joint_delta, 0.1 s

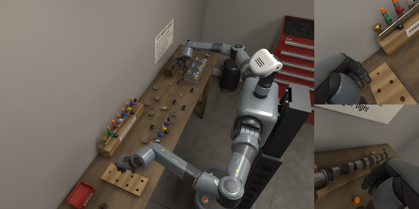R joints 43 81 -47 72 -126 71 -106, 594 -556 70, 0 0 -100, 41 -91 0, 33, tips 17 22 124, 26 72 125, 6 71 125, -13 40 67. L joints 4 93 -5 108 81 -52 19, 560 464 162, 0 0 -100, -100 7 0, 41, tips 17 -18 124, 26 -75 124, 6 -76 125, -13 -40 67. Torso joints 664. Base. Camera 211 963 1194, 26 -66 -71, -93 -36 0

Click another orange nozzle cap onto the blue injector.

R493472492449486474509501t500500500i500501500m500500500r500501499 L498501502500501501499500t500500500i500500500m500500499r500500500 B500500500
